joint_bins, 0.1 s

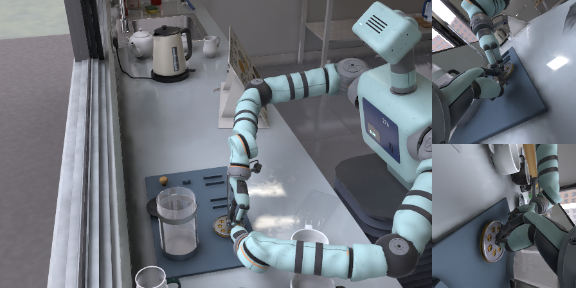R joints 93 33 -75 83 89 -49 -17, 599 72 38, 45 1 -90, -5 100 -1, 0, tips 14 34 103, 19 42 103, 5 51 105. L joints 65 51 -45 70 143 -76 -47, 602 158 10, -2 -34 -94, -14 93 -33, 0, tips 28 -66 79, 24 -91 102, 5 -34 54. Torso joints 150. Base. Camera 867 1031 889, -20 -83 -52, -97 25 -2

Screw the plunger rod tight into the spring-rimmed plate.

127 120 131 132 101 98 191 0 128 128 128 128 128 128 128 128 128 128 128 128 128 128 128 128 0 128 128 128 128 128 128 128 128 128 128 128 128 128
